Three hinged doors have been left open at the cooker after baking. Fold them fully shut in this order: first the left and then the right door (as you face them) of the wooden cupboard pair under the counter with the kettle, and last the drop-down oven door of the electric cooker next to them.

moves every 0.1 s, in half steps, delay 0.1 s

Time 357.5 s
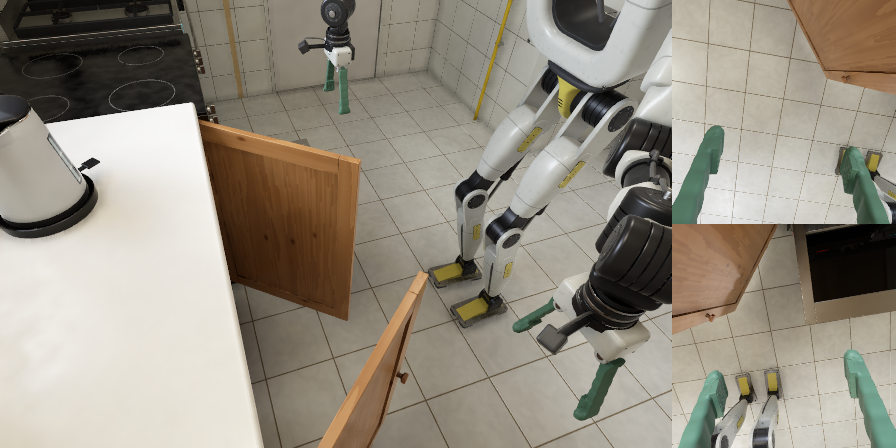C546 R503655525500600500467500595124e523544586 L583645317500600500467500595124e632599388

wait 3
Le489498505
hold
Le488498504
hold
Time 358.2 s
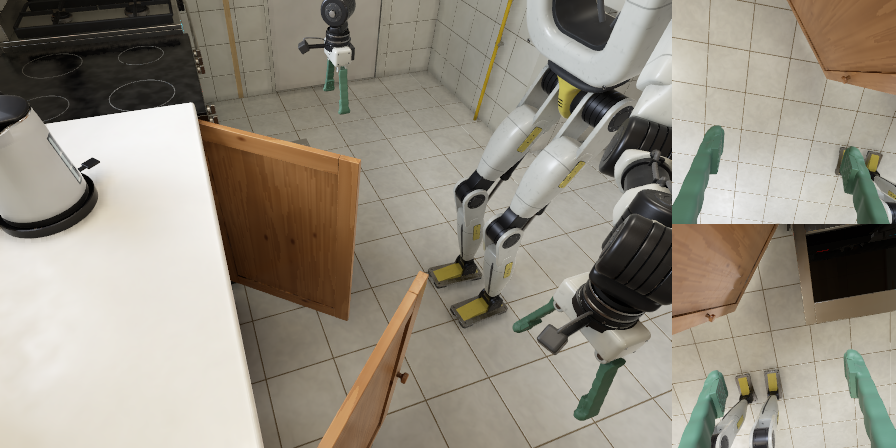C546 R502655525500600500467500595124e523544586 L583645317500600500467500595124e630599389

Le487494501
hold
Le486492500
R497498498498500503460 L496500499499500502460
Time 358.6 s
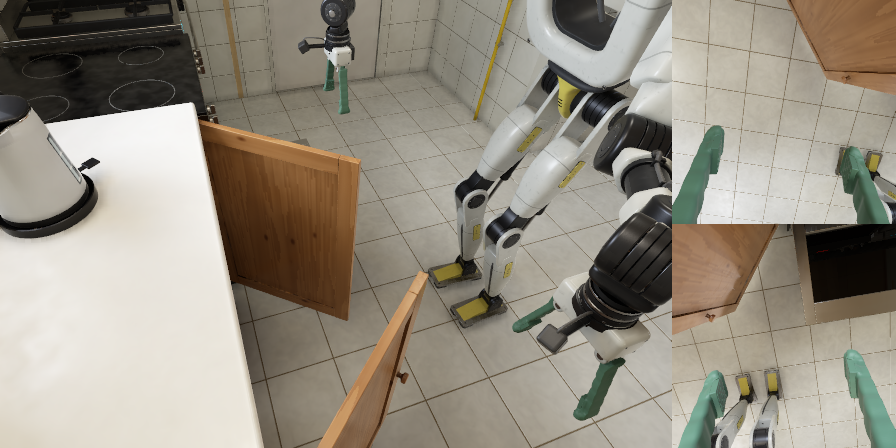C546 R502654525500600500467500595124e523544586 L583645317500600500467500595124e628598389

R488486489496498509460 L485498497497496508460
R476476481491496516460 L473498496493494514460
R468466473489494524500 L463496494489492519460
R462460467485492529500 L456496494487490523460
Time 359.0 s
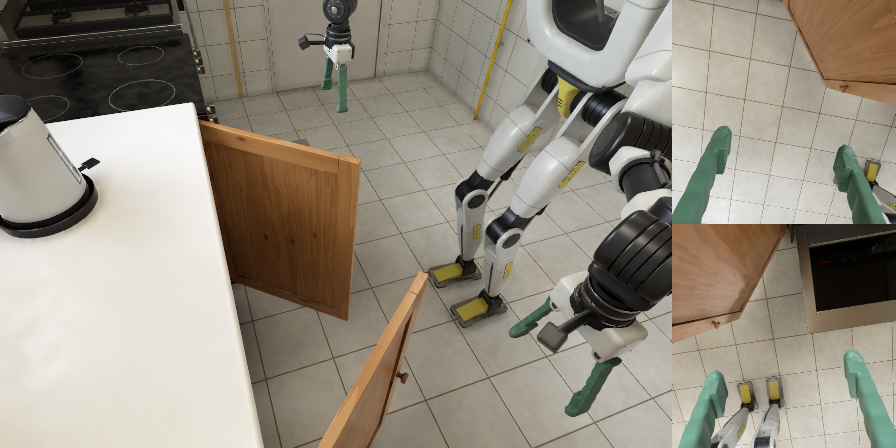C546 R499651522491599495465501594124e524542589 L578644316492600496464501593097e626599392

R461458466484492530500 L451494493485490526460
R461458466483492532460 L452496496486490527460
R459458467485492533460e504490529 L453494497486488527460
R459458464486492531460e505490525 L455492498485488526460
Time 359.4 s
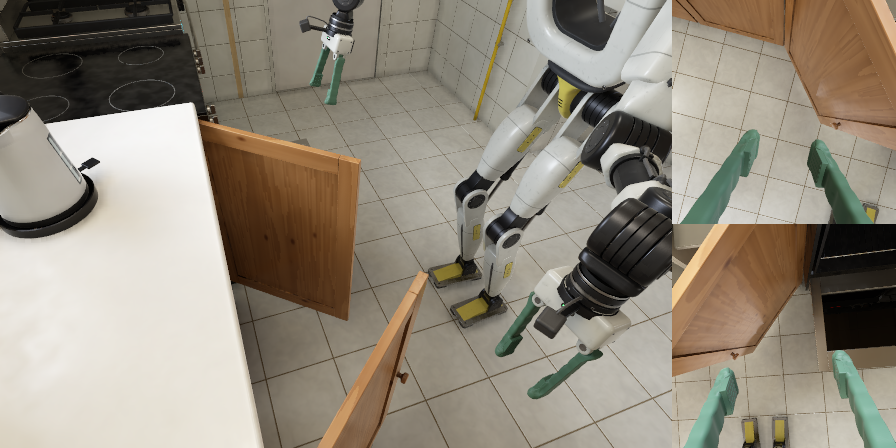C546 R490641514469593483459503591088e524539596 L568643315474595484456503590039e627603399

R459456464484492530460e506498526 L458492501485490526468
R457452463483492532460e508500527 L459490503485490529500
R457454463483492532460 L464492507486488527500
R453446458483492532462 L464486509485488526500e537522535
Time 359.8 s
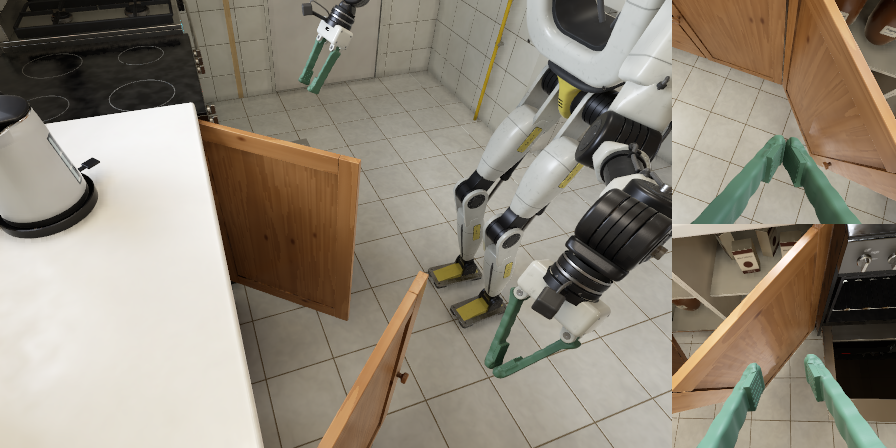C546 R482633507452583472454503589038e525539600 L560642315460588473449503586000e630606405

R453448458484492530500 L471488514485490526500e543524537
R453448458484492530500 L470484526486490527500e548526540
R455450459484492530500 L469476544485490526500e565526533
R461452466485492529500 L471472553487492523500e571522524
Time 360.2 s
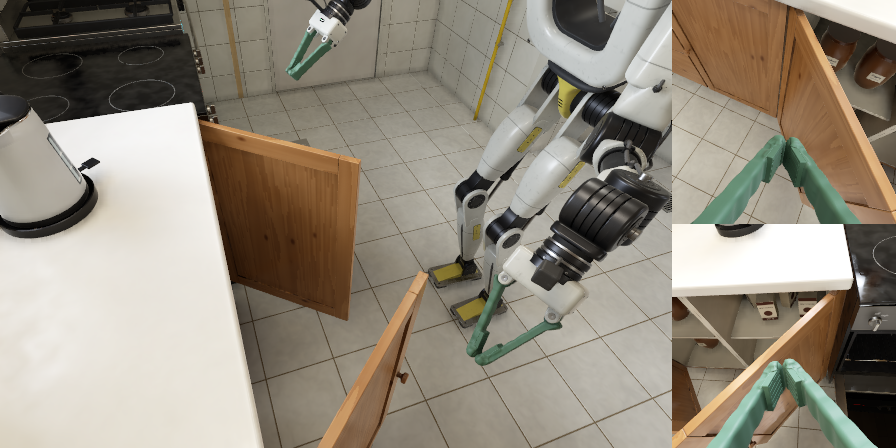C546 R470620497435563458447502585000e526540602 L551638320446573458440502580000e642613414

R469462474489494524500 L480476547491494516500e551512521
R480478484491496516500 L490486532496496509500e526508518
R491490492 L495494514
R499500497 L499500502499502502500
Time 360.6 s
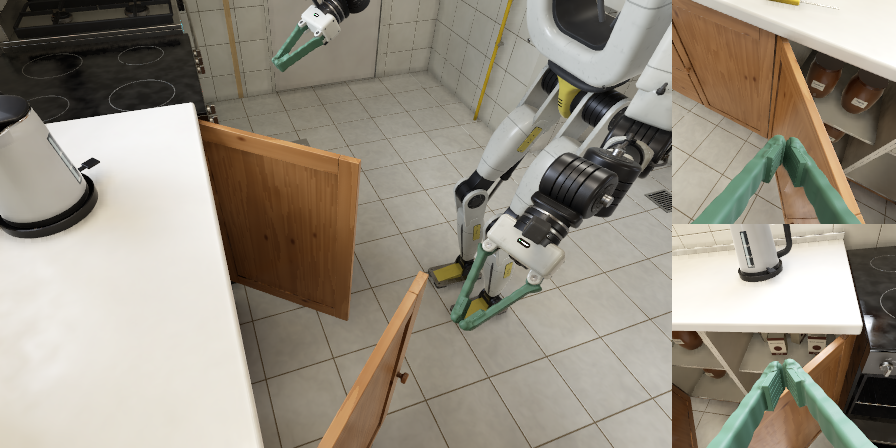C546 R464613492428550452444500583000e527541602 L548633329441565452437500577000e650615418

R499498497
L500502500500500500500
hold
hold
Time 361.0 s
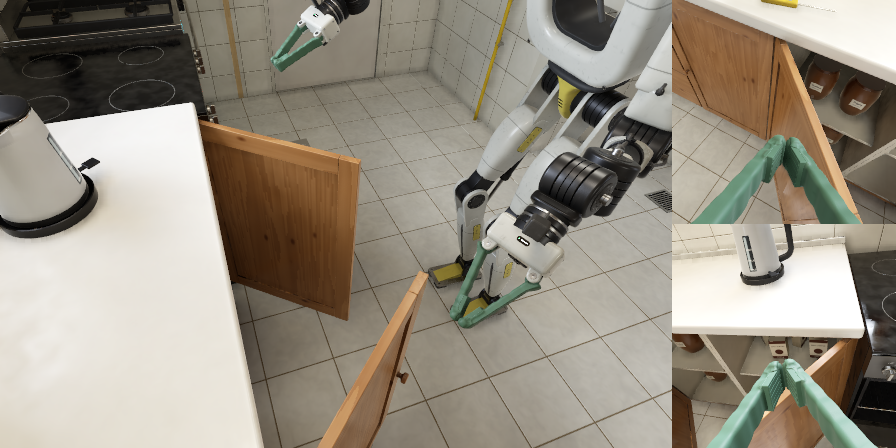C546 R464612492428550451444500583000e527541602 L547633329440564452437500578000e649615418

R500504500 L500502500
R503512499e504524505 L503510499
R503520499501500498500e506550512 L504520501e504516498
R502530501e506566516 L503528502501500498500e502526497
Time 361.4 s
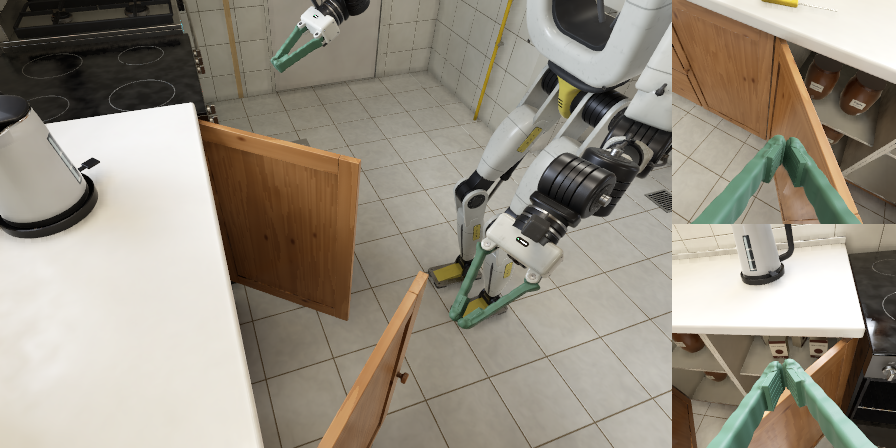C546 R465614492428550451444500583000e527543603 L548634328440564452437500578000e650615418

R499530502e506570516 L500530500e497534498
R499536502500500500500e504576515 L500536500e496542499
R500540500e504582515 L500540500e497548501
R500546500e506584512 L500544500500500500500e497550501
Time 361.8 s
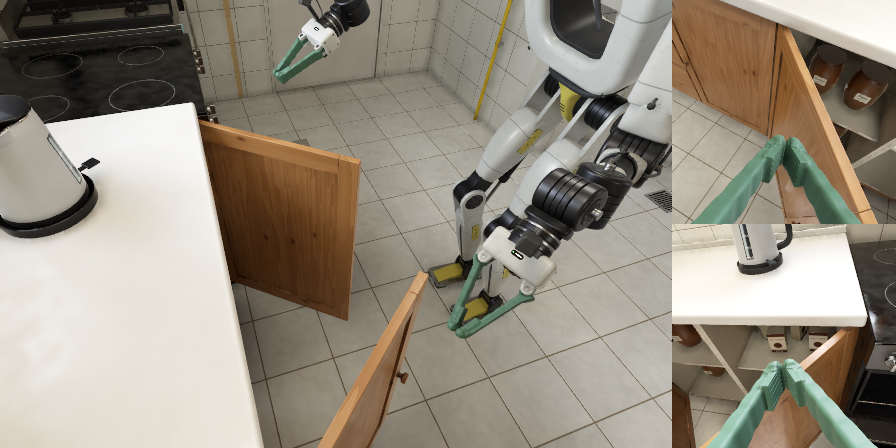C546 R465623492429552452444500583000e528564606 L548643329441565452437500578000e650625418

R500548500e509584508 L500548500e500548500
R500546500e507576507 L500546500e500546500
R498538499e505566506 L498538499e497546501
R498534499e504562505 L498536499e496544499
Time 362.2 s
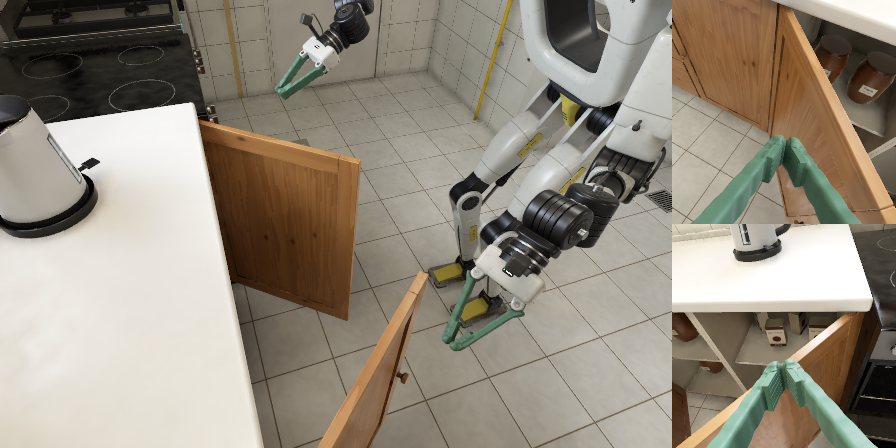C546 R465634492429551452444500583000e530580608 L548654329441565452437500578000e650636417

R500536500e504560505 L500538500e497544501
R500538500e505560503 L500538500e497544501
R500540500e505560503 L500538500e498542499
R500536500e505558503 L498536499e498542499
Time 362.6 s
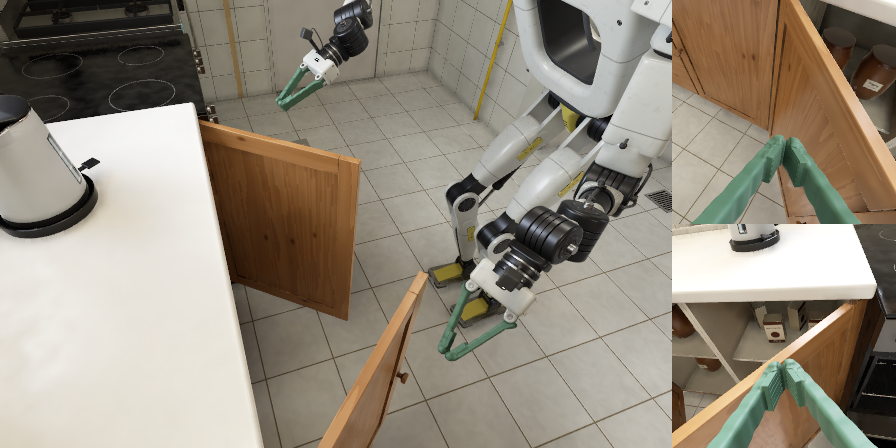C546 R465642492429551452444500583000e531594609 L548662329441565452437500578000e649646417

R498536499e506558502 L498538499e500542500
R498536499e504556501 L500538500e500540500
R500540500e506556502 L500538500e502540501
R500540500e506554502 L498538499e500540500
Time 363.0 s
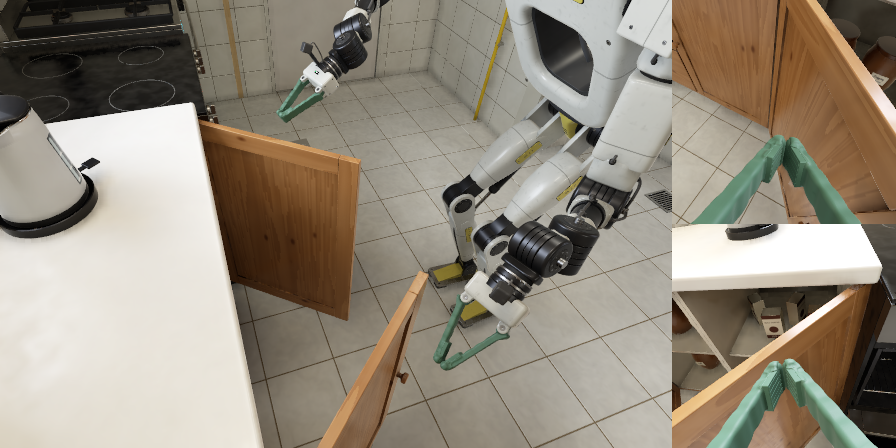C546 R465649492429551452444500583000e531603609 L548670329441565452437500578000e649652417

R500536500e504554501 L498538499e500540500
R500538500e507556500 L500540500e503540499
R501540498e507556500 L500540500e502538501
R499538497e506552499 L498538499499500502500e502538501
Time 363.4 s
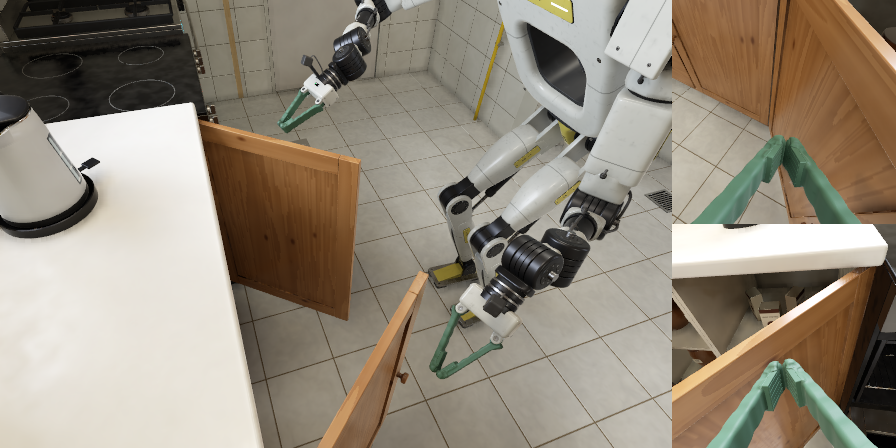C546 R465658492429551452444500583000e533616609 L548679329441565452437500578000e649661417

R498540499e506552499 L498540499e503538499
R499540502e507552500 L500540500e503538499
R499538502e507552500 L500538500e501538498
R499538502e507552500 L500540500e501538498
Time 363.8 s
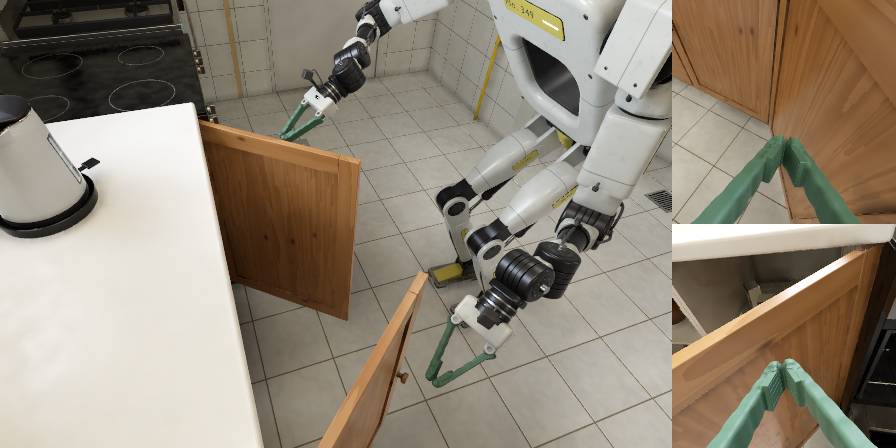C546 R465668492429551452444500583000e534630609 L548688328441565452437500578000e649672417

R500538500e506552499 L500538500e500538500
R498540499499500502500e506552499 L500538500e500538500
R500542500e508554498 L500540500e501538498
R500540500e508556498 L500540500e501538498
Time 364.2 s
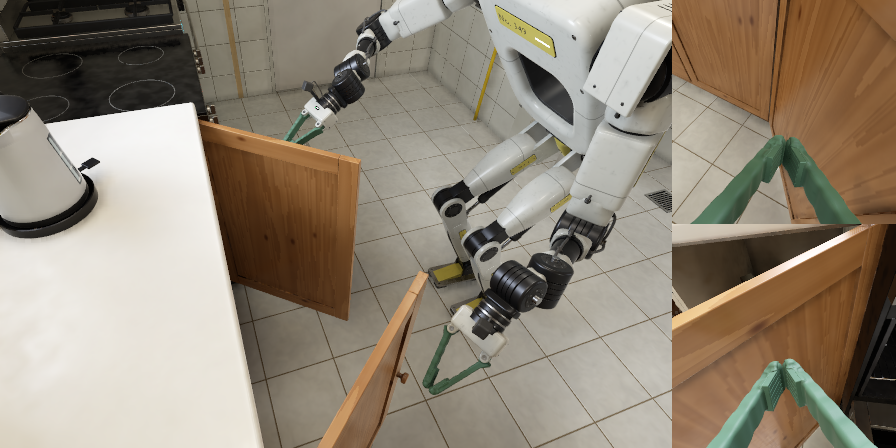C546 R465676492429551451444500583000e535639609 L548696328441565452437500578000e649678417

R501538498e507554497 L499540502e499540497
R500540500e507556497 L497542501e499540497
R500540500e507558497 L498540499e499540497
R498540499e508558496 L500540500e501542498
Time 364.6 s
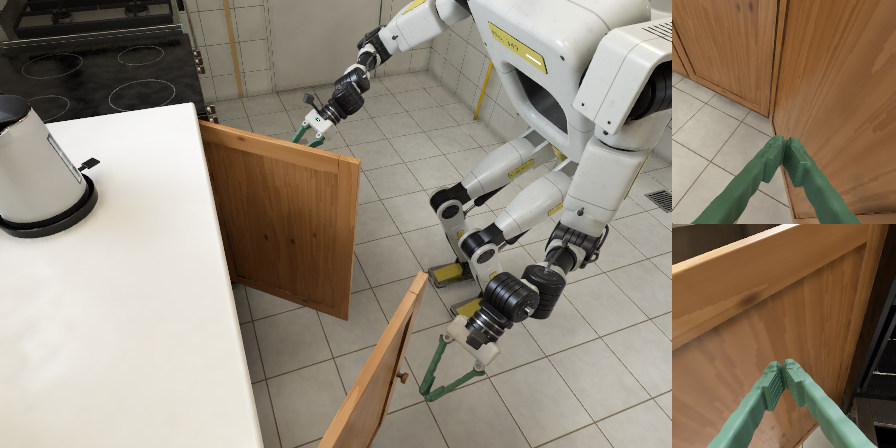C546 R465686492429551451444500583000e537654609 L548706329441565452437500578000e649689416

R498540499e508560496 L500540500e500542500
R500540500e509560497 L500540500e499542497
R500538500e511562495 L499540502e499542497
R500534500e509562494 L500534500e498542496
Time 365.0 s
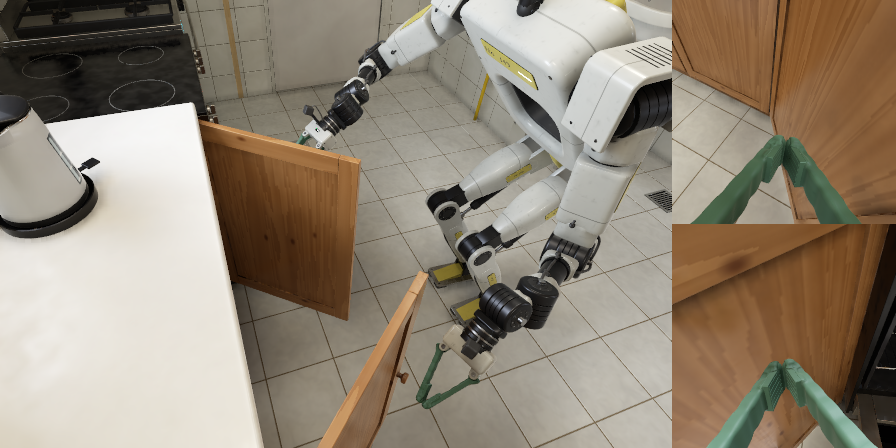C546 R465695492429551451444501583000e539668608 L548715328441565452437500578000e649699416

R500526500e506558495 L500526500e495542494
R500520500e509550494 L500520500e496534495
R500514500e513538492 L498514499e501520496
Re513524492 Le503506495
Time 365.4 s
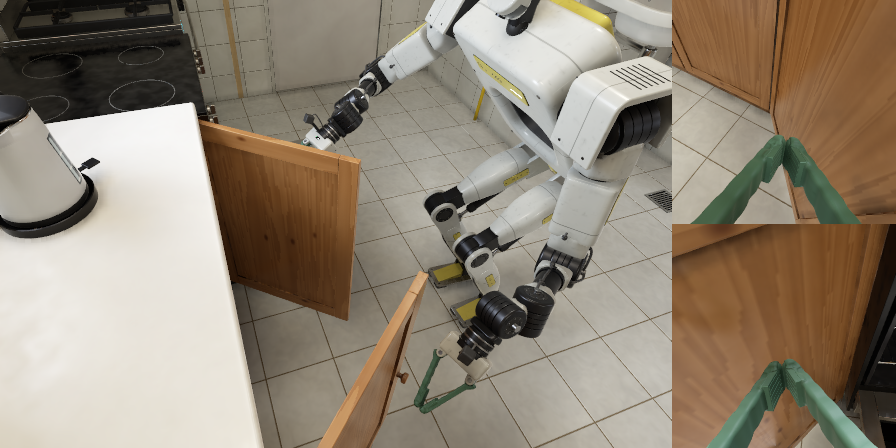C546 R465700492429551451444501583000e541677607 L548721329441565452437500578000e649705415

hold
hold
hold
L492502504498508503500
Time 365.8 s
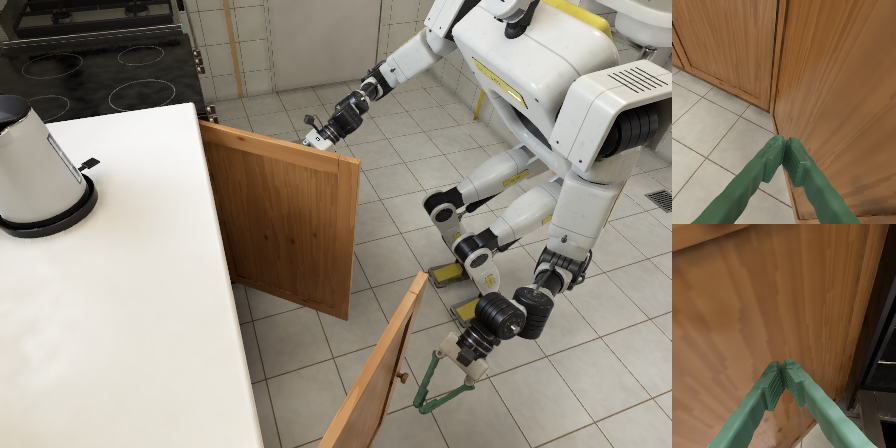C546 R465700492429550451444501583000e542680606 L547721329441565452437500578000e649706414

L483500510498518506500
L474500516498524506500
L469502520497528508500
L471502521497530508500
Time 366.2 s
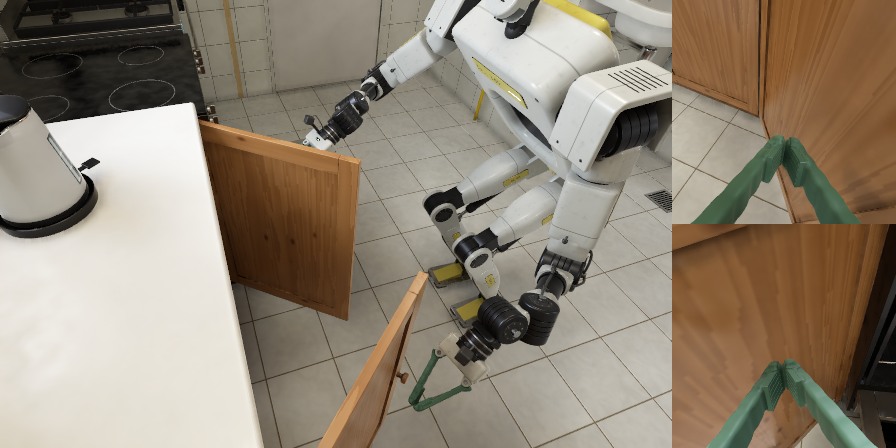C546 R465700492429550451444500583000e542680606 L543721331432561459448500586000e649705411

L472500520497530508500
L473500518497528508500
L476500517498526506500
L477500516498522506500
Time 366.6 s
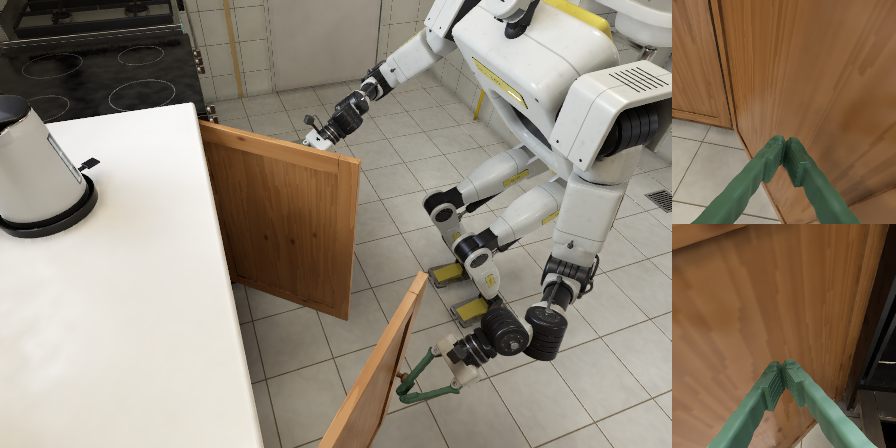C546 R465700492429550451444500583000e542680606 L537721335421556474468500595000e650704403

L477500516498520506500
L468500522499514504500
L457500527
L444500532e458508522
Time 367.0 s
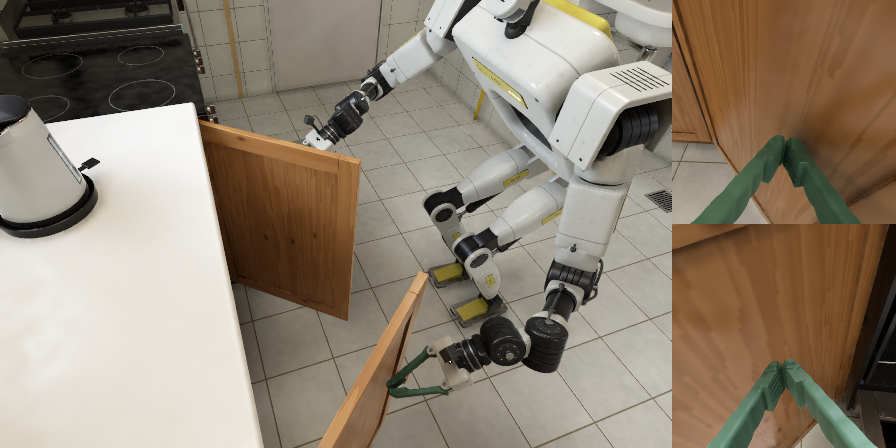C546 R465700492429550451444500583000e542680606 L531721339417553483479500598000e648703401

R499500502 L431500537500498500500e447510531
L422502539500496500500e443508534
L416502537500496500500e441504532
L407500533500494500500
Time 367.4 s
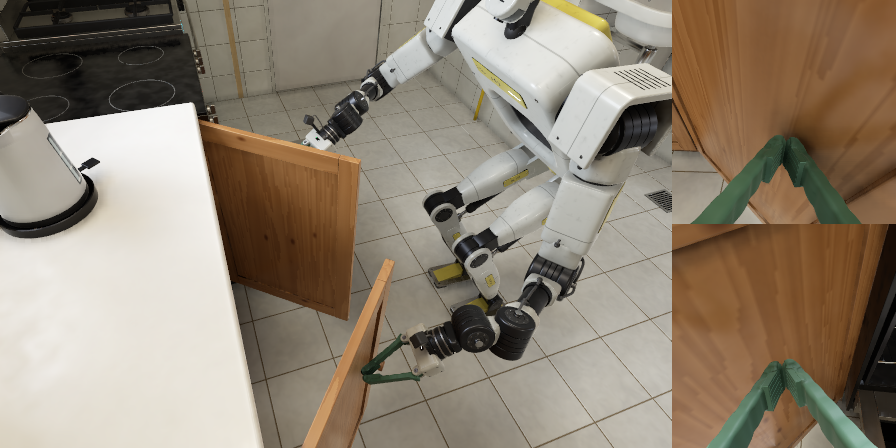C546 R464700492429550451444500583000e542680606 L517721346417553482479500598000e637705406

L400500528500494500500
L398500525500494500500
L397500519500494500500
L397500512498494499500
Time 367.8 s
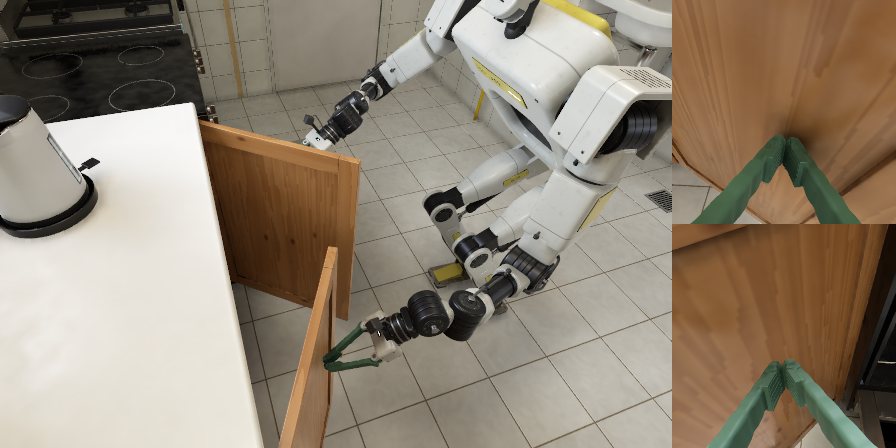C546 R464700492429550451444500583000e542680606 L495721353418553479475499597000e622703410

R500500500499500502500 L399500506
L406500499500494500500
L414500494
L425500492499496502500
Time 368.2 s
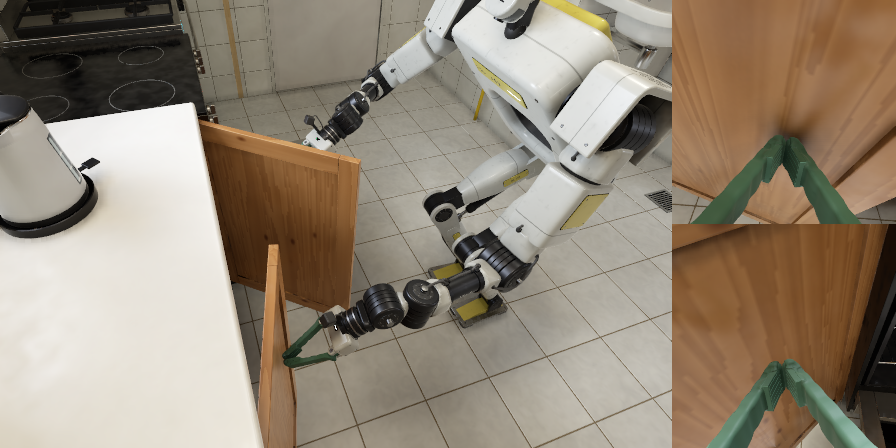C546 R464700492428550451444500583000e543680606 L470721354419553476471500596000e601695406

L436500487499496502500
L446500487500496500500
L455498488500496500500
L464500492
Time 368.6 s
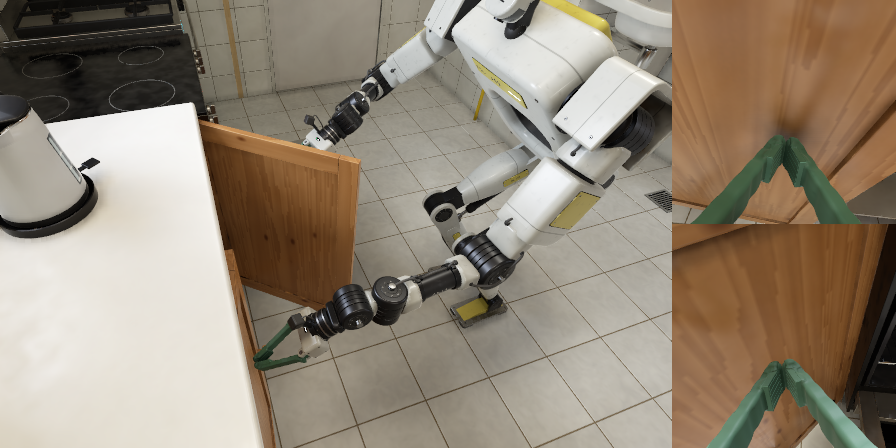C546 R464700492428550451444500583000e543680606 L458721352419552474469500595000e592690404

L474500492500498500500
L486500495
hold
hold
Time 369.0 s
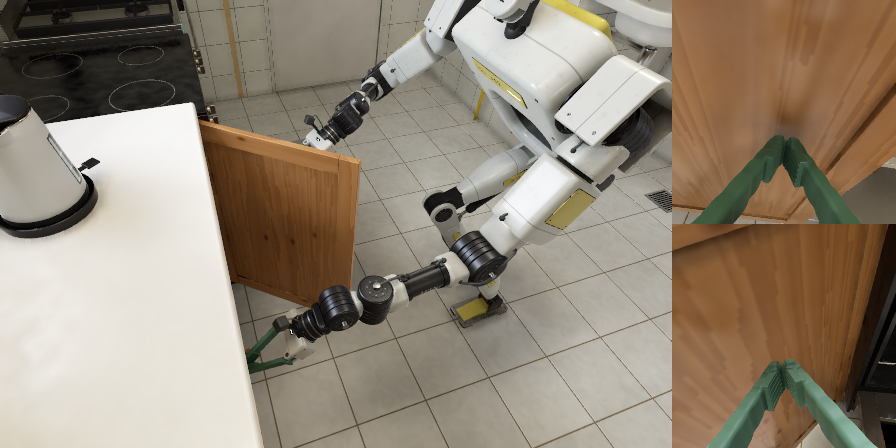C546 R464700492428550451444500583000e543680606 L452721350419553473468500595000e587685402

hold
R492500480499496504500 L519500504500500500540
R484500460496490509500 L542500507500500500540
R481498450493488510500 L564502510500500500540
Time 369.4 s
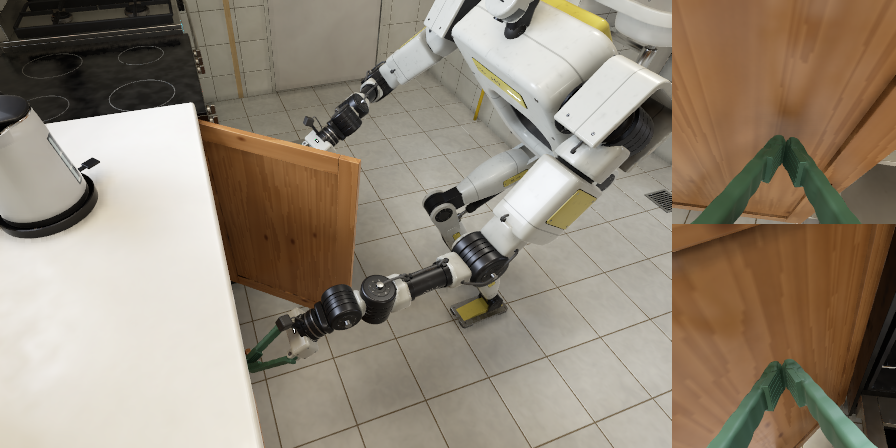C546 R463700487428547448441499581000e542681604 L456721351419553473468500595000e591689403

R482498449493490510500 L579500513500500500540
R480498445495494507500 L589502515500500500540
R477500438 L591502516500500500540e579542533
R468500430 L591502516500500500540
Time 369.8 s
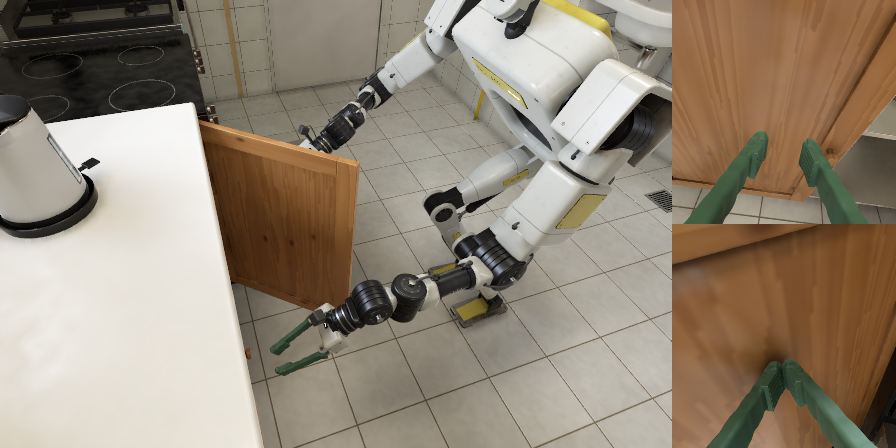C546 R458700475429541443437499578000e539684594 L475720355420553473468500595050e608699409

R462500425 L591502516500500500540
R454500422 L590502514500500500540
R445500421e462486413 L585500515500500500540
R441500428 L567502512500500500531
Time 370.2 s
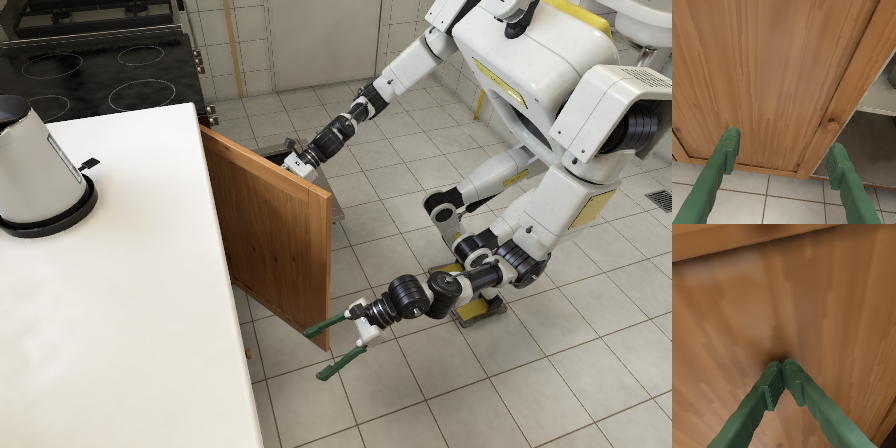C546 R447700458429541443437499578000e532683575 L495720358420553472467500595107e625705416

R438500438 L545502509
R439500448 L522502503
R441500455
R446500463
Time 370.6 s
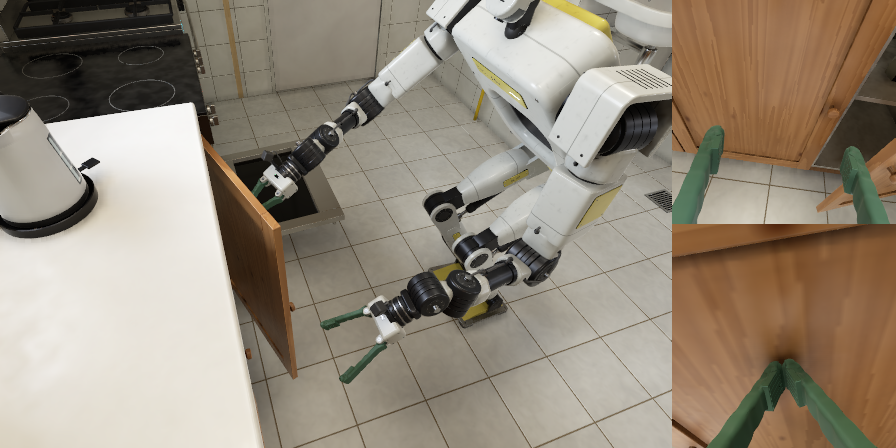C546 R434700445429541443437499578000e526678558 L501721359420553472467500595124e630706417

R452500472
R457500478e480470462
R463502484
R469500488
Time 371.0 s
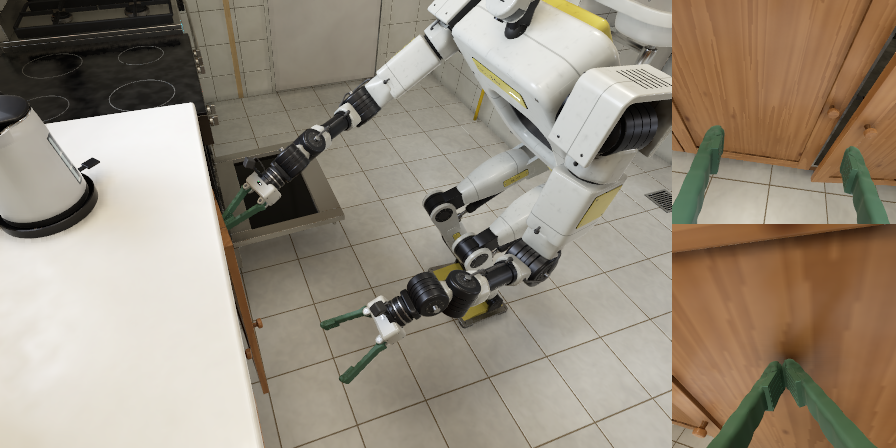C546 R424700439429541443437499578000e522672549 L501721360420553472467500595124e630706417

R478500490 L502500501
R488500496
hold
R500500500
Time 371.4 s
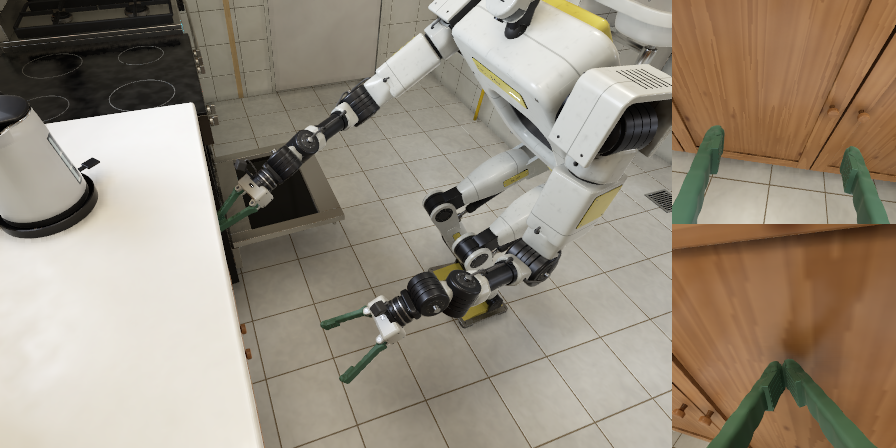C546 R421700438429542443437499578000e521670546 L501721360420553472468500595124e630706418

hold
R503500502
R516506516501502498500
R529514535
R545520555501504498500
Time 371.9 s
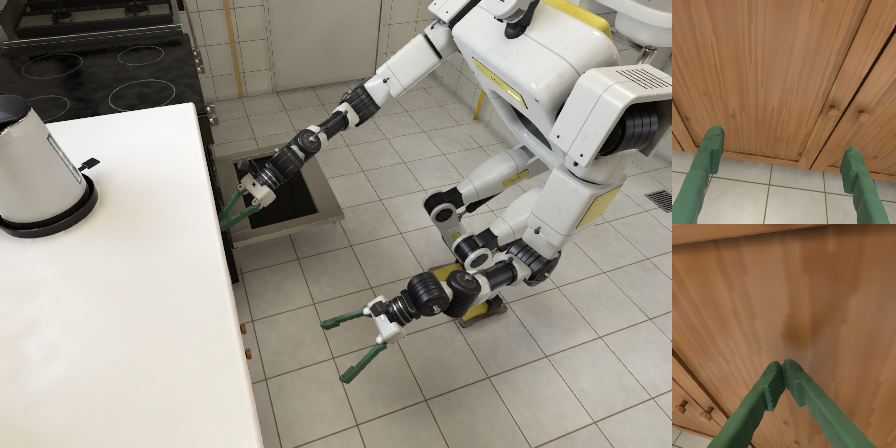C546 R425702442429543444438499578000e523673551 L501721360420553472468500595124e630706418

R557526569501504498500
R564530573501504498500e532540588
R564530576501506496500e535532587
R563532577501506496500e540528583
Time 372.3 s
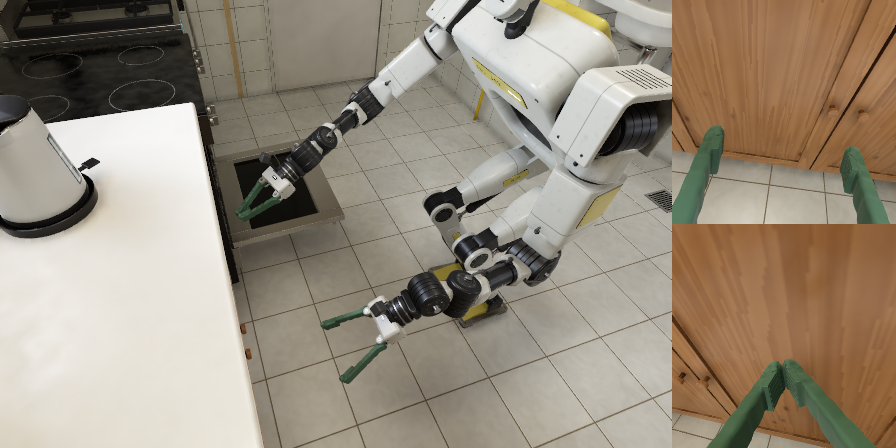C546 R436707456428544447440500580000e528680565 L501721360420553472468500595124e630706417

R562530576501504498500e541524582
R560534578501504498500e542520580 L500500500
R560534578502506497500e543514578
R559534580502506497500e543508576
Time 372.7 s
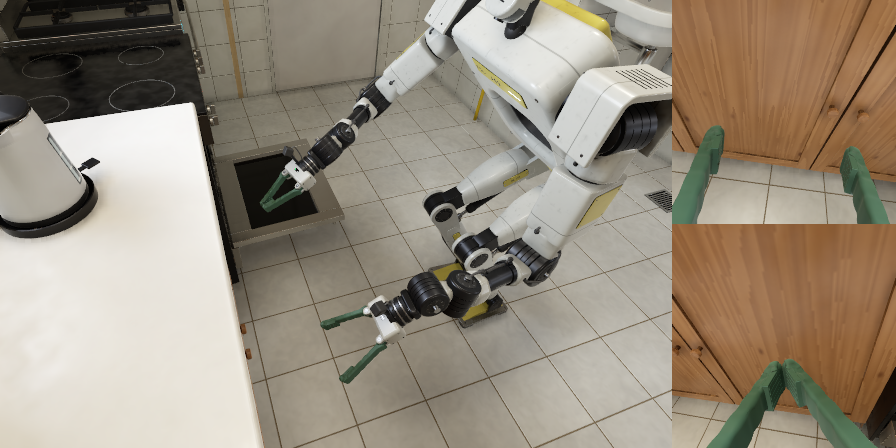C546 R450714473427547450444500583000e537686583 L501721360420553472468500595124e630706417

R558534579501506498500e546504575
R554538581501506498500e547500573
R553538582502506497500e546494571
R553538582502506497500e544490569
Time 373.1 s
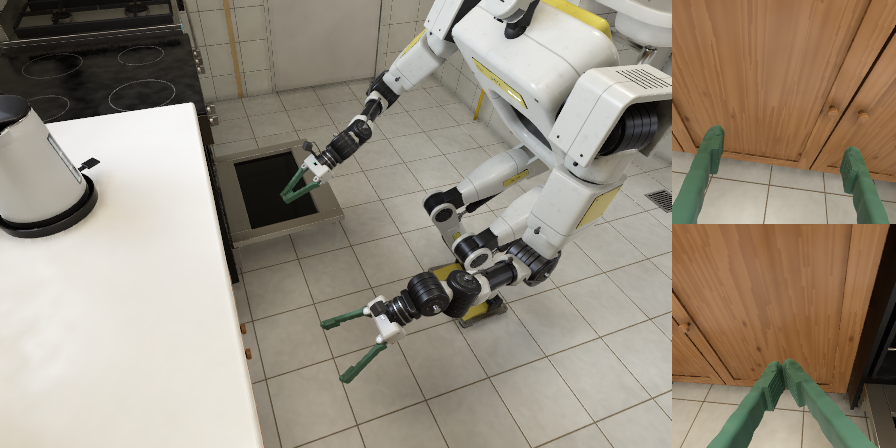C546 R464723493426549454448501585000e550686604 L501721360420553472468500595124e630706417

R551538581502506497500
R548540582502506497500
R545540582501506498500
R547542583501506498500
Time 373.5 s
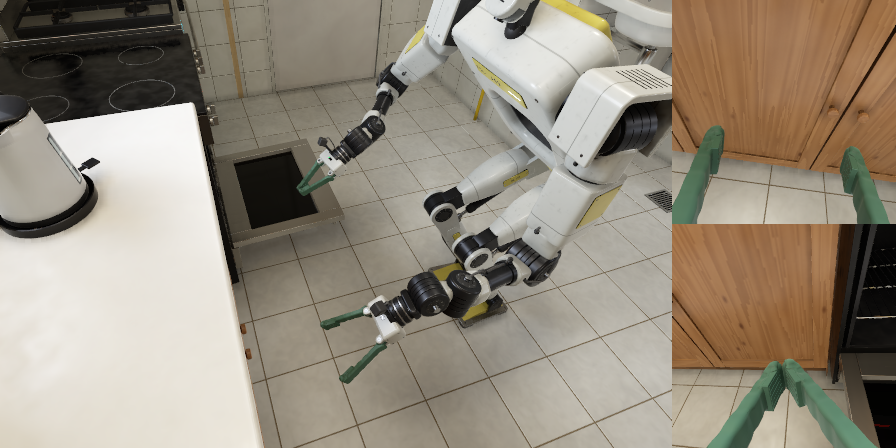C546 R475731512425552458451501587000e560682619 L501721360420553472468500595124e630706417

R544544584502506497500
R543544583502506497500e533468552
R543544583
R541544584501506498500
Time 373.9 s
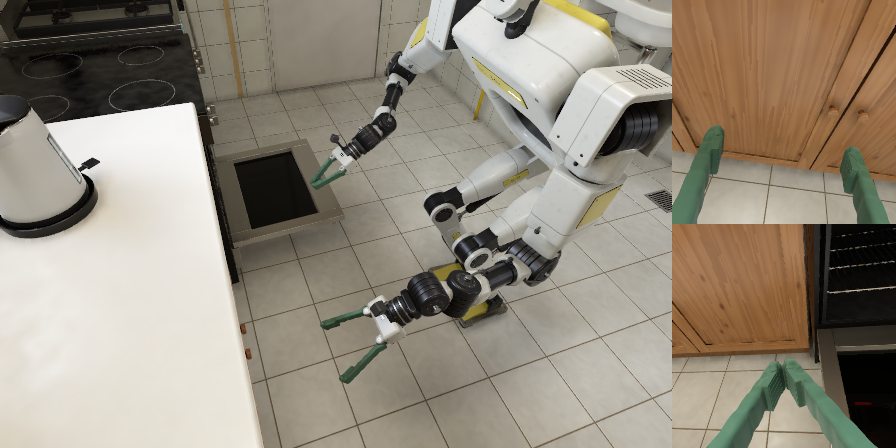C546 R485741531425554461454501589000e568675631 L501721360420553472468500595124e630706417

R540544586502506497500
R539546585502506497500
R538546587502506497500
R538546587502506497500
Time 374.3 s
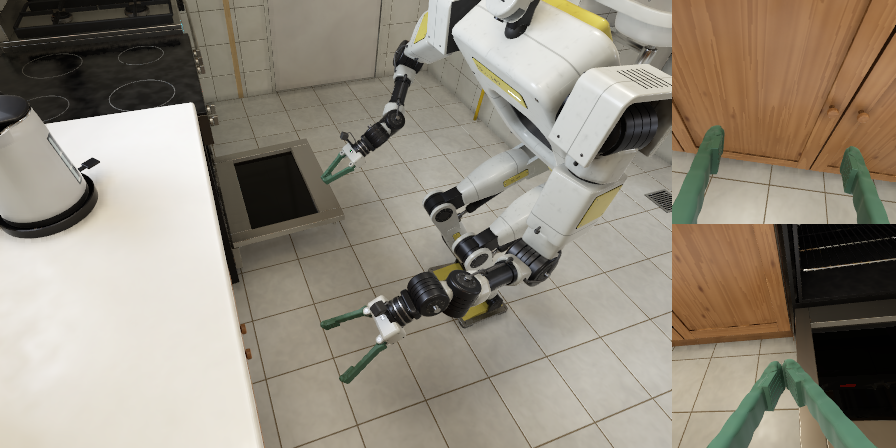C546 R493750548425556465458501591000e573670637 L501721360420553472468500595124e630706417

R536546585502506497500e515472525
R536546585502506497500e512476521
R535548587502506497500e516480519
R535548587502506497500e518486512
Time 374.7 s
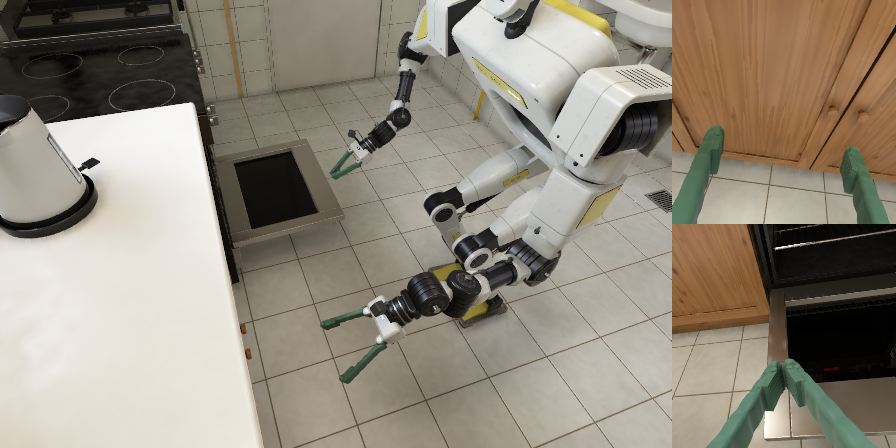C546 R501760567425558469462500592000e577664643 L501721360420553472468500595124e630706417

R535546587502506497500e518488510
R534546584502506497500e519494508
R532546580502506497500e518498505
R526536564e513500502
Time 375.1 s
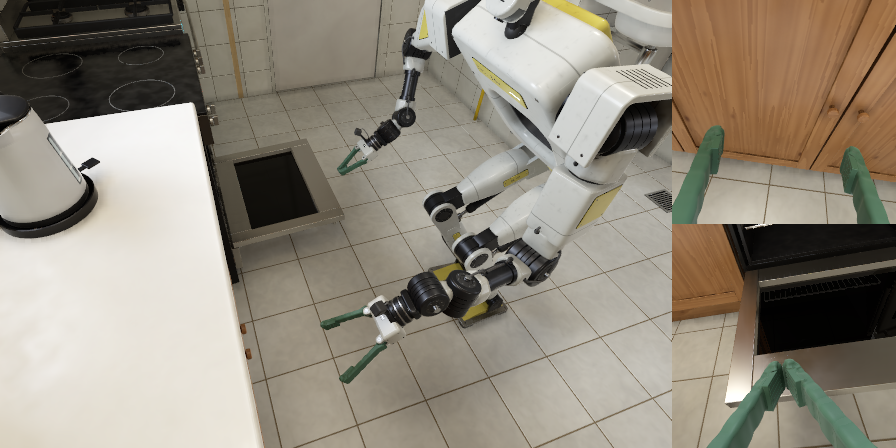C546 R509771586425560473466500594000e581661646 L501721360420553472468500595124e630706417

R519524547503504499500
R512514525
hold
R498500499500500500500
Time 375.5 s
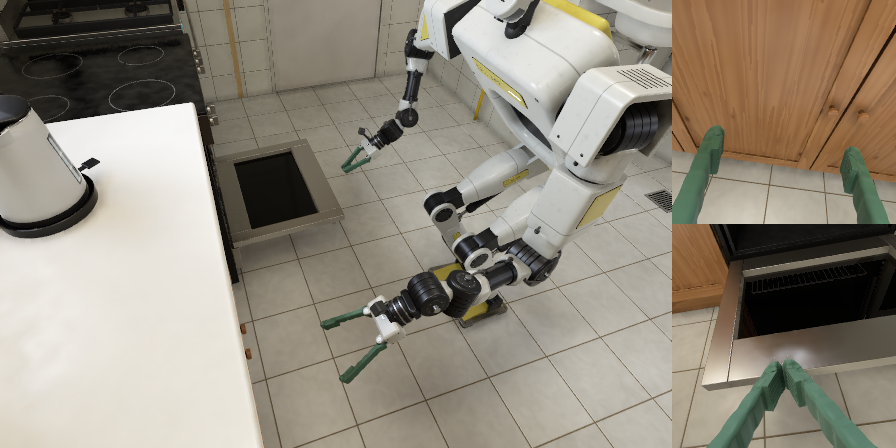C546 R512775595425561475468499595000e584661646 L501721360420553472468500595124e630706417

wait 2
R500502500
R500508500e509508501 L500510500e499508497
R502520501e519522501 L500524500e504522491
R504534501501500498500e522534500 L500536500e506536485
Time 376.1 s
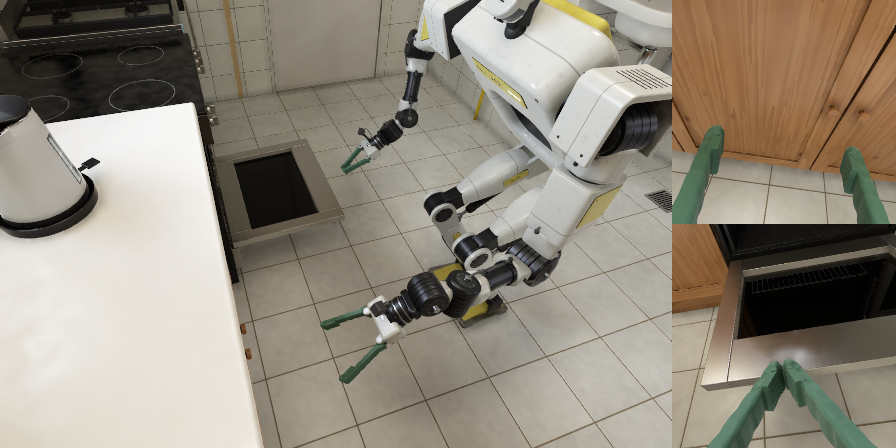C546 R512777595425561475467499595000e586664646 L501722360420553472468500595124e631708417

R502544501e521544498 L500544500e507544483
R500552500e523552494 L500554500e509546484
R500550500e519550494 L500550500e506546487
R500542500e512544496 L500542500e502546489
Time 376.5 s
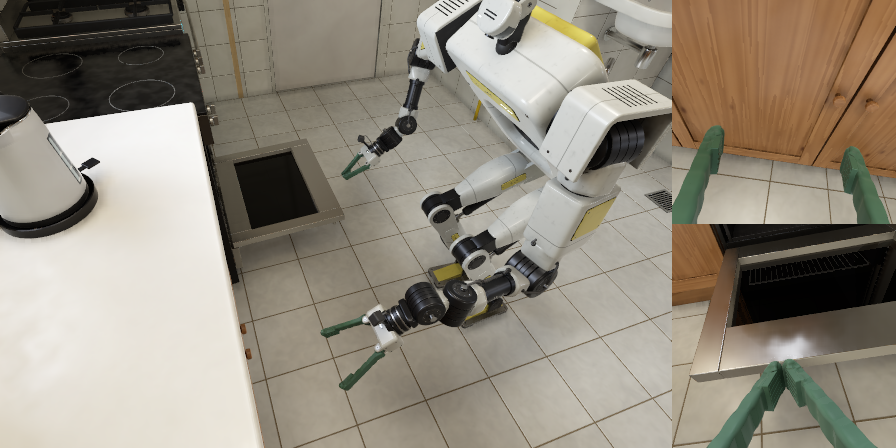C546 R512786595425562475467499595000e589672645 L501732360420553472468500595124e632715414

R498538499e508540498 L500538500501500498500e500546490
R500538500e508540498 L500538500e498546492
R500538500e508540498 L498538499e501544491
R500538500e509540497 L498538499e503544492
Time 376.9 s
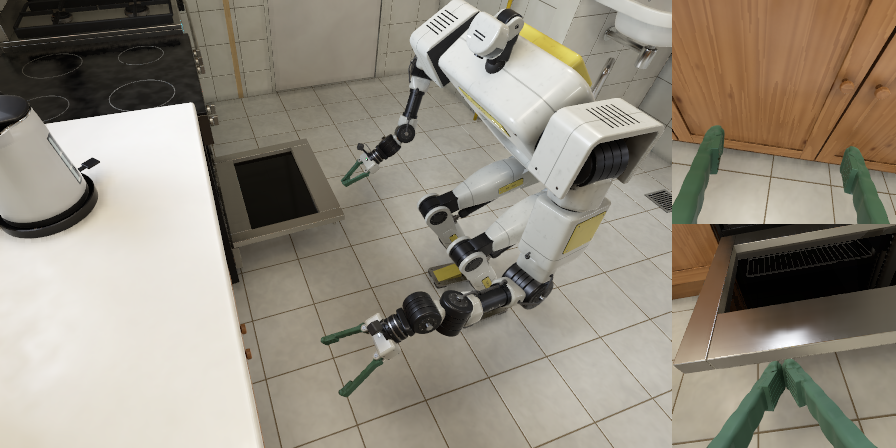C546 R512796595425562475467499595000e592684645 L501742360420554473467500595124e633728411

R498540499e512542496 L500538500e503542492
R498538499e511540495 L500536500e504542491
R500536500e511538495 L500534500499500502500e504540491
R500536500e513538495 L500534500e504540491
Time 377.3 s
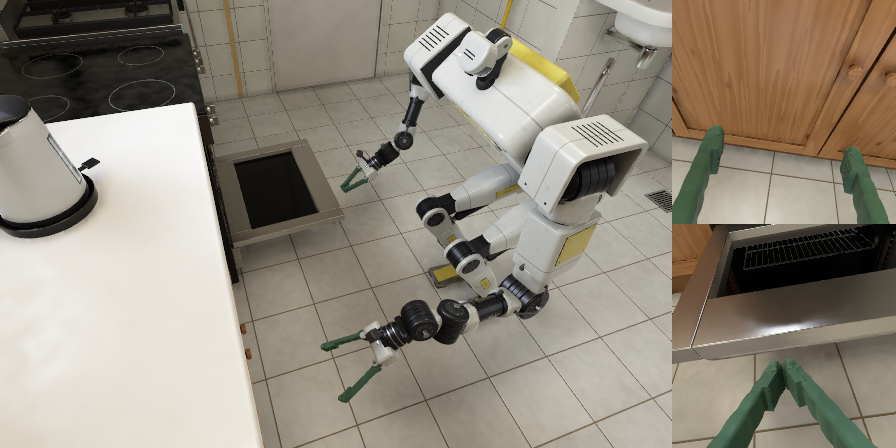C546 R512805595425562475467499595000e595693644 L501751360420553472467500595124e633737410

R498536499e517540492 L500536500e504538491
R498530499499500502500e519536494 L500530500e504536488
R500520500e522526493 L500518500e502528487
Re522514493 Le502512489
